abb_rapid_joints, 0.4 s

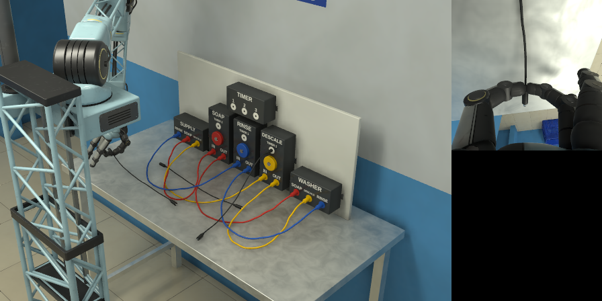R joints -40 77 9 96 -14 4 -116, 452 479 43, -5 14 -99, -99 16 7, 0, tips 0 -14 157, 30 105 172, 0 8 160, -30 101 174. Torso joints 903. Camera -898 -1564 1382, 62 62 -48, 71 -71 0
MoveAbsJ [-39.7,77.0,9.0,96.2,-13.6,3.8,-115.6], vmax, fine, tool0;
g_MoveTo 0.0;
Set_thumb [0.0,-14.0,157.3];
Set_index [30.3,104.9,171.8];
Set_middle [0.0,7.8,159.9];
Set_ring [-30.3,100.8,173.5];
Set_torso [903.4];

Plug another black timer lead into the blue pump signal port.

MoveAbsJ [-39.9,76.5,8.9,96.7,-13.1,3.7,-114.9], vmax, fine, tool0;
g_MoveTo 0.6;
Set_thumb [0.0,-4.2,151.4];
Set_index [30.3,95.6,176.1];
Set_middle [0.0,-8.6,149.6];
Set_ring [-30.3,94.3,176.2];
